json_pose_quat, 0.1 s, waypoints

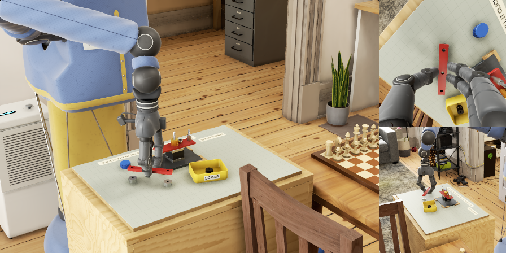R 792 -127 64, 0 -1 -100, -78 63 0, 14, tips 0 -19 176, 15 17 178, -15 18 178. Camera 2249 -754 894, -81 42 -41, 47 88 -1
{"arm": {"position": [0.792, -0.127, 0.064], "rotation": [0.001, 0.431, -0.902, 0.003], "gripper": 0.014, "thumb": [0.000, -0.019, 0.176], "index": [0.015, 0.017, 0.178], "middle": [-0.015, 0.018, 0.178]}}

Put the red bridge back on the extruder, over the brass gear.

{"arm": {"position": [0.771, -0.099, 0.119], "rotation": [0.004, 0.561, -0.828, 0.003], "gripper": 0.000, "thumb": [0.000, -0.009, 0.172], "index": [0.015, 0.008, 0.175], "middle": [-0.015, 0.009, 0.175]}}
